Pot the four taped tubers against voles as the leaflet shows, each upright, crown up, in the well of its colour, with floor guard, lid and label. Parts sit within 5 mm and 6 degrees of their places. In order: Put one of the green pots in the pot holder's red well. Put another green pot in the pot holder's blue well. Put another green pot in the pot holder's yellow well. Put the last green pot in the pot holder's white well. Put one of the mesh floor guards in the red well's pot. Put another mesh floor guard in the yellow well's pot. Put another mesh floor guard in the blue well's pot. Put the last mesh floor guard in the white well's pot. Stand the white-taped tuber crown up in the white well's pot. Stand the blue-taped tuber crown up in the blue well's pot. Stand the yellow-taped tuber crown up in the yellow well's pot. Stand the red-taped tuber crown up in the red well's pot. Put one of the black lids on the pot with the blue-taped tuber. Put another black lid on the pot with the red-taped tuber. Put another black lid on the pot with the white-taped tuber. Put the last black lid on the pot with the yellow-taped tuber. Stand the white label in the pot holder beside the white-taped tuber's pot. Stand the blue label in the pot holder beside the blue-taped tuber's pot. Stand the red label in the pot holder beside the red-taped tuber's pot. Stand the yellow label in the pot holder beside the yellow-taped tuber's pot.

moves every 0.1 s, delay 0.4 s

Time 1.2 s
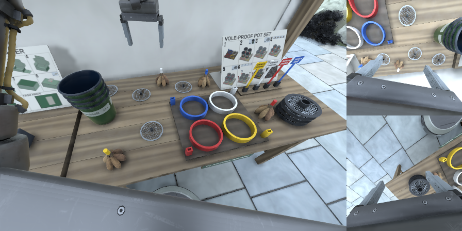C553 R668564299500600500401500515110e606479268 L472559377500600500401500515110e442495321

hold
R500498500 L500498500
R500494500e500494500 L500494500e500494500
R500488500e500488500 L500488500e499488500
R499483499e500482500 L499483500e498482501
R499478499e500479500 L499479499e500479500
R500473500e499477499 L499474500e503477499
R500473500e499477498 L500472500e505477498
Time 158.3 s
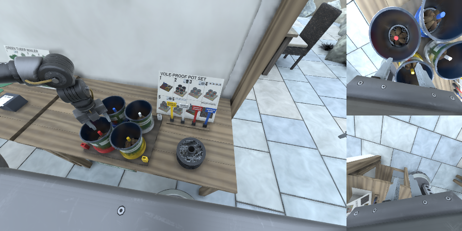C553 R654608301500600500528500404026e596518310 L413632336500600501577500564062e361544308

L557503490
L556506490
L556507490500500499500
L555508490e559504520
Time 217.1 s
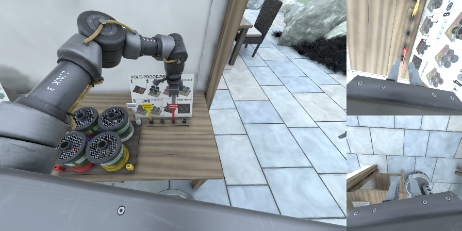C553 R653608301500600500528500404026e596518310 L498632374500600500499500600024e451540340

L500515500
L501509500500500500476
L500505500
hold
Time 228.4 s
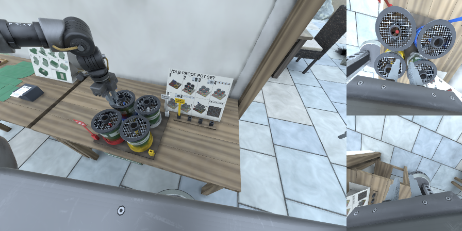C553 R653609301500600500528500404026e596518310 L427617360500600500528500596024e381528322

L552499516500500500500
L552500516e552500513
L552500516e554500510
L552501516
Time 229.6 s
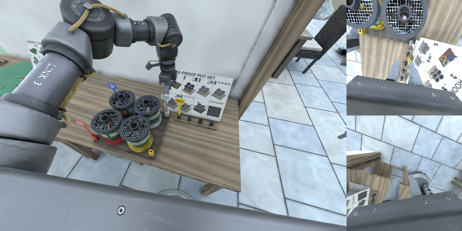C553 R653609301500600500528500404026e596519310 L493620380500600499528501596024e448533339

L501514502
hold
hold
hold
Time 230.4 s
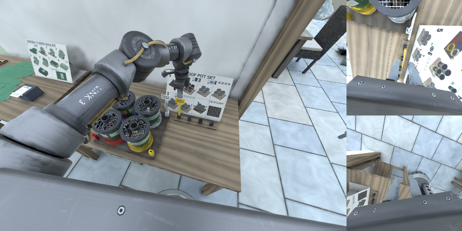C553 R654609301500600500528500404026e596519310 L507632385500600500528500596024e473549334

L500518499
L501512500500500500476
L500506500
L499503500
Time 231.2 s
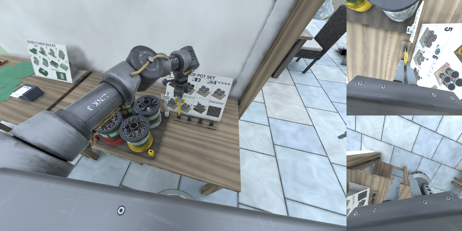C553 R653609301500600500528500404026e596519310 L507644384500600500528500596002e474557333

hold
hold
L499488498
L499475498
L498460496
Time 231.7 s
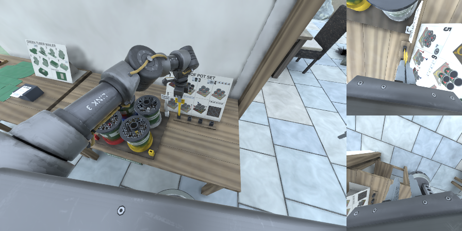C553 R653609301500600500528500404026e596519310 L507644385500600501528499596001e474557333

L495454492e484461504
L488456481e464456509
L481465469e449461511
L475475462500500500500e444464507
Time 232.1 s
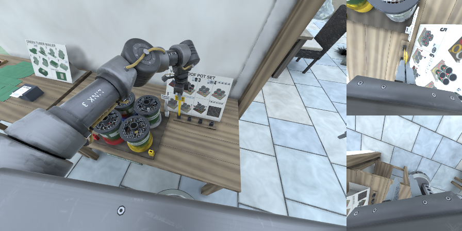C553 R653609301500600500528500404026e596518310 L507637384500600500528499596001e472553334

L471483457e446471504
L470490452e449482502
L471494453e456484499
L471497452e462483496
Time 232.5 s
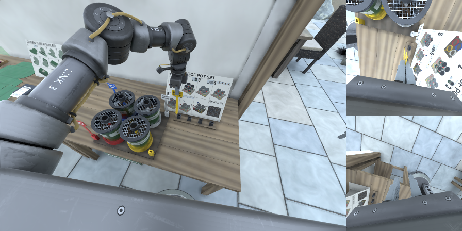C553 R653609301500600500528500404026e596519310 L502620375500600500528500596001e458536337

L471499452e465489496
L469501452e467494496
L469502453
L470504453
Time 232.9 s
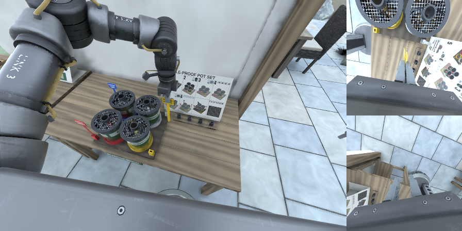C553 R653609301500600500528500404026e596519310 L489616356500600501528499596001e437526338

L472508453
L474514456
L477520461
L484522475e499515503
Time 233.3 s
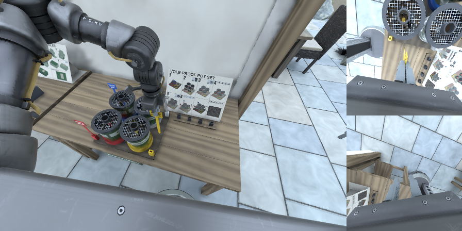C553 R653609301500600500528500404026e596519310 L477617336500600501528499596001e422522336

L492521488
L498513496
L500505499499500501500
hold
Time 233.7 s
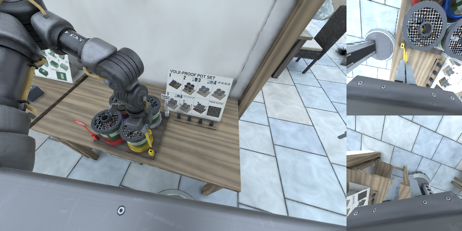C553 R653609301500600500528500404026e596519310 L466623319500600501528499596001e415526336

hold
L500507501500500499500
L500515502
L500518502500500499500
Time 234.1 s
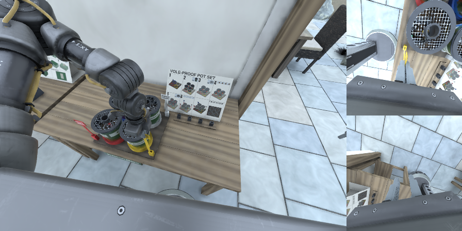C553 R653609301500600500528500404026e596518310 L465627317499600500528501596001e416530337

L501518502
L500522500
L499528500
L498533502
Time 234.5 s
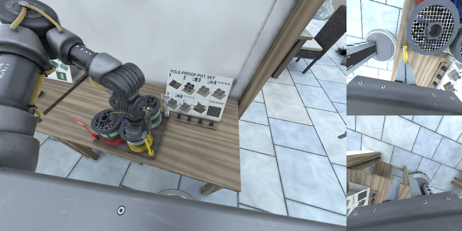C553 R653609301500600500528500404026e596518310 L465631318500600500528500596001e415533338

L497527503
R499500503 L499502503
hold
hold
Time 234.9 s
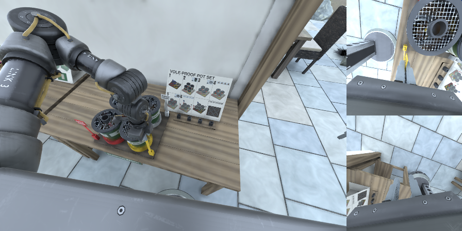C553 R653609302500600500528500404026e596519312 L465636319500600500528500596002e416538341

hold
hold
R499500500
L500500500499500499500
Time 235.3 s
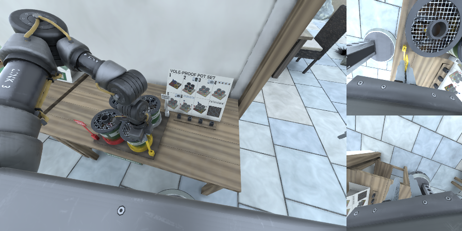C553 R654609301500600500528500404026e597519310 L466636318500600500528500596001e416539339

L500500500499500498500
hold
L500502500
L500503500
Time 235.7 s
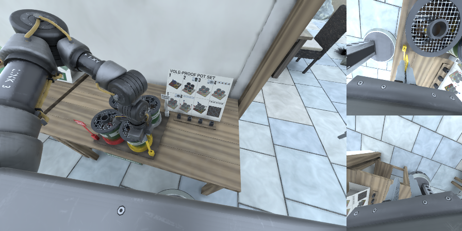C553 R653609301500600500528500404026e596519310 L466636318500600500528500596001e416539339

L500504500
L500504500
L500505500
L500505499
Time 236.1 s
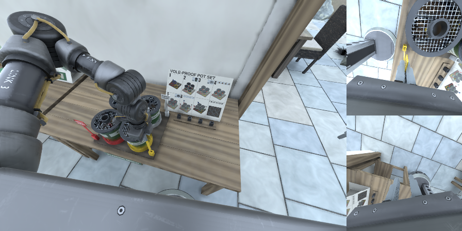C553 R653609301500600500528500404026e596519310 L466637318502600499528500596001e414540339

L500505499
L500505500
L500506500
L500506500
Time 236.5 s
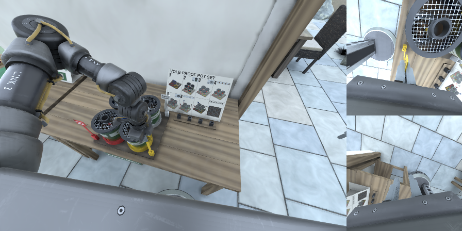C553 R653609301500600500528500404026e596519310 L466639318502600499528500596001e414541340

L500505500
L500505500
L500505499
L500505499
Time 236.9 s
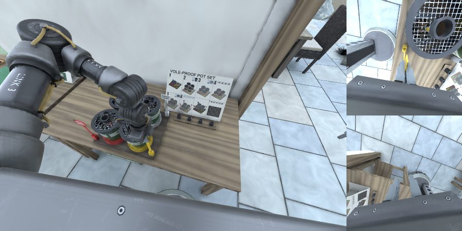C553 R653609301500600500528500404026e596519310 L466641318502600499528500596001e415544340

L499505500
L499505500
L500505500
L500505500
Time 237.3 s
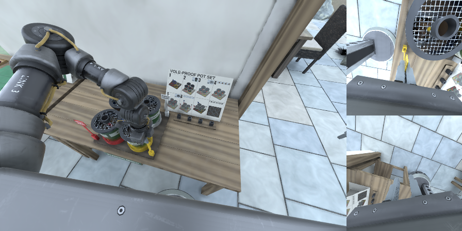C553 R653609301500600500528500404026e596519310 L466643318502600499528500596001e415546340

L500504500
L500503499
L500502499
L500502500
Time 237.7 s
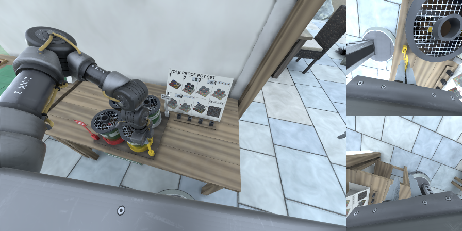C553 R653609301500600500528500404026e596519310 L466645318502600499528500596001e415548340

hold
hold
hold
hold
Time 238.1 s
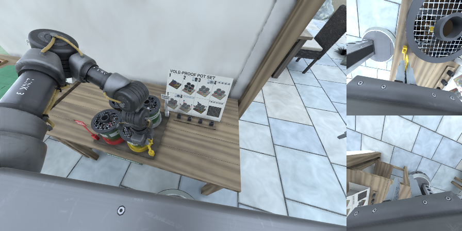C553 R653609301500600500528500404026e596519310 L466647318502600499528500596001e415549340

hold
hold
hold
hold
L500500499500500500519
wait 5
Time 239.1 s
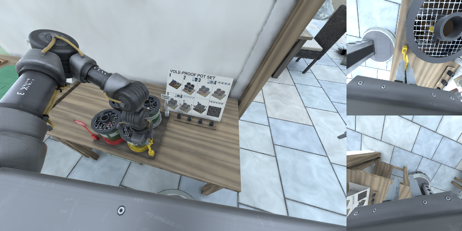C553 R653609301500600500528500404026e596519310 L466647318502600499528500596003e415549340

L499496500
L499486500
L496474502500501500540
L488465507500501500540
L478462513500502500540
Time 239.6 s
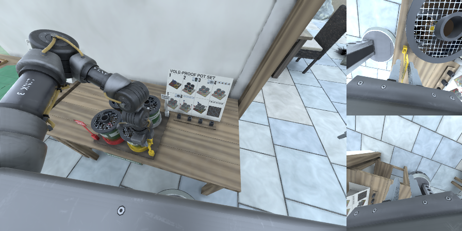C553 R653609301500600500528500404026e596519310 L466647318502600499528501596020e415549340

L468467517500504500540
L462474521500504500533
L459479523500504501500e454484476
L458483524500504501500e458488475
